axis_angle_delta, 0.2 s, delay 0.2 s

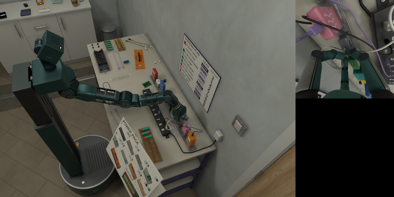R 721 -265 89, 24 9 -97, -54 84 -6, 1, tips 0 -9 137, 8 5 154, -7 4 138. Base. Camera 204 -963 1298, 23 59 -77, 94 -35 1

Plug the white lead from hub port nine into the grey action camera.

position: 0.0 0.0 -1.0; rotation: -0.48 -0.42 0.77 0.2; gripper: 0.0; thumb: 0.0 1.2 -1.1; index: -0.4 -0.2 -0.2; middle: 1.6 -0.9 -1.5
base: 0.0 0.0 0.0
